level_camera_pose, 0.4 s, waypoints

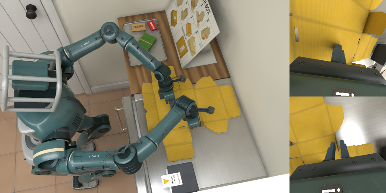R 202 1174 459, 36 93 5, 13 0 -99, 16. L 99 1245 558, 25 87 -43, 10 -47 -88, 0. Base. Camera 1262, -3 89 45, 100 3 0
R551794365536593505513500401016 L525811389525587457510453412000 B500500500

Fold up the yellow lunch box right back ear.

R554795366530595504514500401028 L525819390524588459513455412000
